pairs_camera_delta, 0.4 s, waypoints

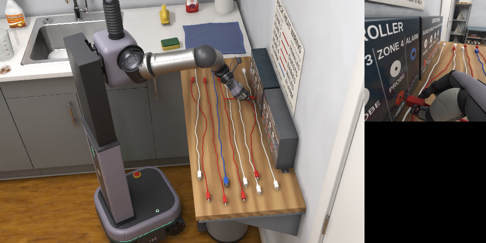R 297 -108 1982, 75 48 46, 2 68 -73, 3, tips 13 28 104, 14 50 106, 5 38 53, -9 36 47. Base. Camera 1328, -5 -73 -68

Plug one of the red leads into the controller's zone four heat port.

position x=+13 y=-2 z=+2 rotation rx=+0.1 ry=+0.0 rz=+0.2 grip=-3 thumb thumb_x=+1 thumb_y=+7 thumb_z=-2 index index_x=+1 index_y=-8 index_z=-2 middle middle_x=+0 middle_y=+0 middle_z=+0 ring ring_x=+0 ring_y=+0 ring_z=+0 | base forward=+0 left=+0 turn_left=+0.0
